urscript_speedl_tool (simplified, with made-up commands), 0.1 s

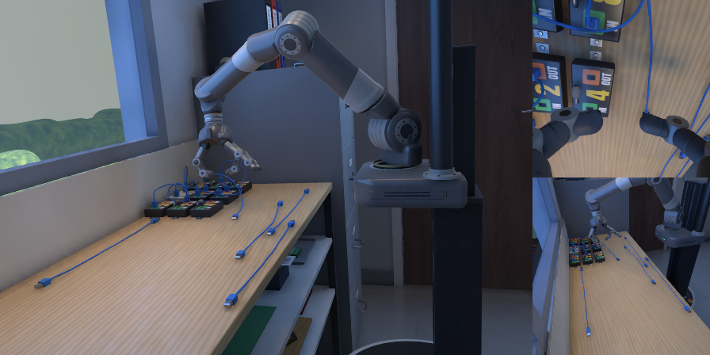R -176 262 1430, 3 98 -21, 98 -7 -19, 38, tips 0 -32 158, 30 125 156, 0 30 160, -30 125 157. Base. Camera 378, -2 19 98, 100 9 0

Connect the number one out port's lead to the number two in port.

speedl(in_tool([-0.157, 0.101, 0.065, -0.06, -0.29, -0.10]), a=5)
rq_move(191)
set_thumb([0.000, 0.000, 0.000])
set_index([0.000, 0.000, 0.000])
set_middle([0.000, 0.000, 0.000])
set_ring([0.000, 0.000, 0.000])
set_base([0.000, 0.000, 0.00])
